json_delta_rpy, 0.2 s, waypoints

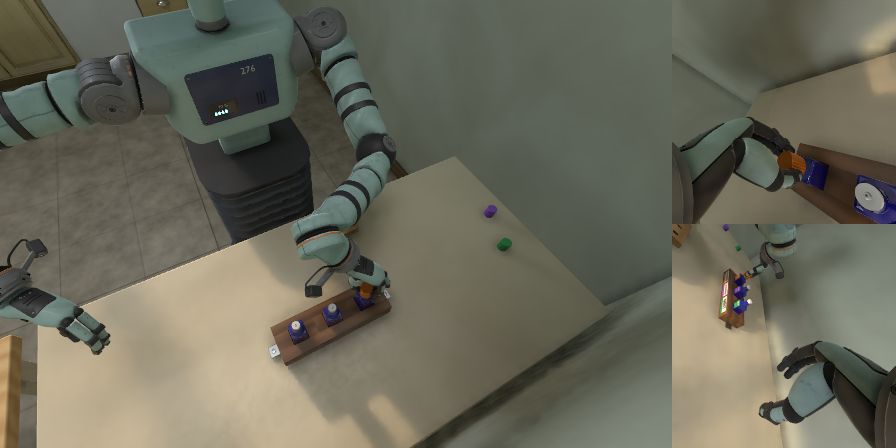R 466 -389 208, 38 -4 -92, 66 71 24, 45, tips 13 10 105, 21 67 105, 5 68 105. L 565 75 105, 0 0 -100, -55 -83 0, 20, tips 13 -23 105, 20 -54 106, 5 -56 105. Base. Camera 750 -101 724, -48 26 -83, 46 89 1

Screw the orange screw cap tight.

{"right": {"position": {"x": 0.4, "y": -1.1, "z": -0.5}, "grip": 0.56, "thumb": {"thumb_x": -0.7, "thumb_y": 0.4, "thumb_z": 0.0}, "index": {"index_x": -0.1, "index_y": -0.3, "index_z": 0.6}, "middle": {"middle_x": 0.0, "middle_y": 0.2, "middle_z": 0.0}}, "left": {"position": {"x": 0.3, "y": -0.5, "z": 0.1}, "rotation": {"roll": -0.2, "pitch": 0.0, "yaw": -13.3}, "grip": 0.05, "thumb": {"thumb_x": 2.1, "thumb_y": -16.1, "thumb_z": -5.6}, "index": {"index_x": -0.9, "index_y": 9.0, "index_z": -3.0}, "middle": {"middle_x": -0.5, "middle_y": 6.3, "middle_z": -2.3}}}
